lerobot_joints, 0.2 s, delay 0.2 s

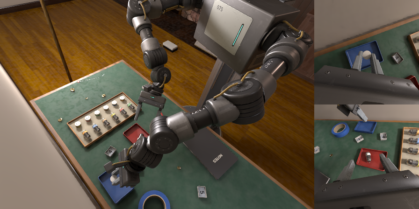R joints 87 2 -114 91 -26 -39 -56, 593 125 890, 59 50 -63, 65 -76 0, 74. L joints 89 19 -124 44 -34 15 111, 794 277 864, 46 -17 -87, -34 -94 0, 24. Torso joints 725. Camera 828 491 1521, -40 -51 -76, -85 51 10
{"right_j1.pos": 86.8, "right_j2.pos": 1.5, "right_j3.pos": -113.6, "right_j4.pos": 91.4, "right_j5.pos": -26.3, "right_j6.pos": -39.0, "right_j7.pos": -56.4, "right_grip.pos": 68, "left_j1.pos": 89.2, "left_j2.pos": 18.8, "left_j3.pos": -124.1, "left_j4.pos": 44.1, "left_j5.pos": -33.8, "left_j6.pos": 15.0, "left_j7.pos": 111.0, "left_grip.pos": 21, "t1.pos": 725.2}

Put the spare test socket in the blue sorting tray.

{"right_j1.pos": 91.6, "right_j2.pos": 3.6, "right_j3.pos": -111.0, "right_j4.pos": 98.7, "right_j5.pos": -33.1, "right_j6.pos": -40.0, "right_j7.pos": -49.7, "right_grip.pos": 71, "left_j1.pos": 84.2, "left_j2.pos": 17.1, "left_j3.pos": -123.9, "left_j4.pos": 38.7, "left_j5.pos": -30.8, "left_j6.pos": 15.7, "left_j7.pos": 109.6, "left_grip.pos": 13, "t1.pos": 723.5}
